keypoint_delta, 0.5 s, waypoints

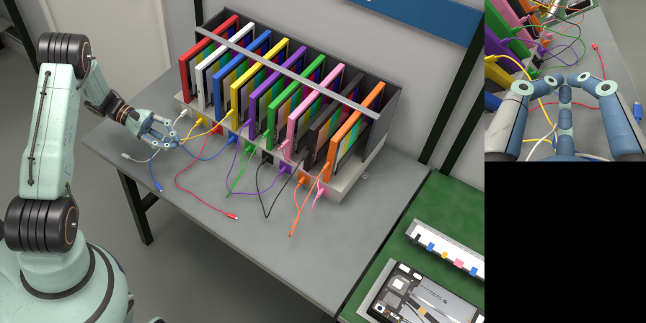R -207 1084 920, 87 25 -42, -44 78 -45, 6, tips 0 -11 147, 10 6 147, -10 5 147. Base. Camera 1205, -1 79 62, 100 1 0

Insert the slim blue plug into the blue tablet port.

R489503490455548446445559474t500500500i500500500m500500500 B500500500
